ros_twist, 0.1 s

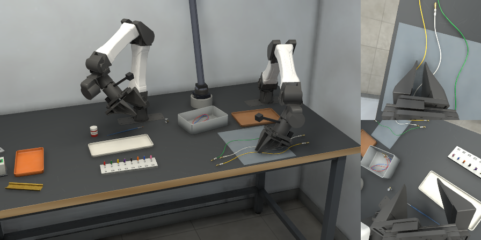R 260 -346 942, 39 54 -74, 74 -66 -9, 75. L 496 53 816, 2 -51 -86, -100 -3 -1, 17. Camera 1885 -661 1673, -87 26 -43, 29 96 -2

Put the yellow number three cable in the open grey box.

right_twist: {linear: {x: 0.000, y: 0.000, z: 0.000}, angular: {x: 0.00, y: 0.00, z: 0.00}}
right_gripper: {position: 0.075}
left_twist: {linear: {x: 0.000, y: 0.000, z: 0.000}, angular: {x: 0.00, y: 0.00, z: 0.00}}
left_gripper: {position: 0.013}
